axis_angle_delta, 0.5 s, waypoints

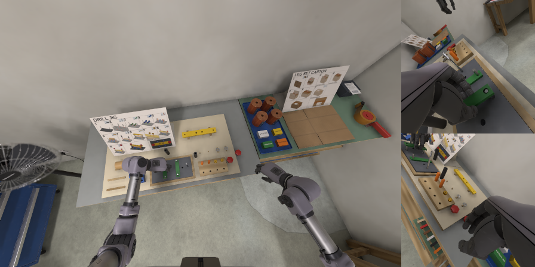R 310 -319 187, 0 0 -100, 82 57 0, 22, tips 15 29 124, 22 66 126, 5 65 125, -11 40 66, -27 38 60. L 353 226 74, 0 -2 -100, -16 99 -2, 19, tips 15 -30 124, 22 -65 125, 5 -65 125, -12 -43 55, -28 -40 51. Base. Head 0 66. Camera 220 0 928, 41 0 -91, 0 -100 0

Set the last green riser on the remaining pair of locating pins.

right position: 0.0 0.0 0.0; gripper: 2.1; thumb: 0.0 0.1 0.0; index: 0.0 0.1 0.0; middle: 0.0 0.0 0.0; ring: 0.0 0.0 0.0; little: 0.0 0.0 -0.1
left position: -0.1 -0.1 -1.1; gripper: 0.4; thumb: 0.1 -1.3 -0.4; index: -0.1 0.8 -0.2; middle: 0.0 0.7 -0.3; ring: 0.0 0.1 0.1; little: 0.0 0.1 0.1
base: 0.0 0.0 0.0
head: 0.2 0.1
